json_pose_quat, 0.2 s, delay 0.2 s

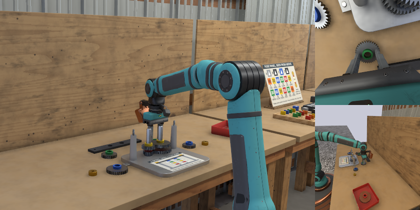R 698 -221 27, 0 0 -100, 4 100 0, 44. Camera -459 1051 525, 66 -73 -20, -74 -67 3
{"arm": {"position": [0.698, -0.221, 0.027], "rotation": [0.000, -0.020, -1.000, -0.001], "gripper": 0.044}}

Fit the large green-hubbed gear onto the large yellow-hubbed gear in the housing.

{"arm": {"position": [0.697, -0.221, 0.027], "gripper": 0.004}}
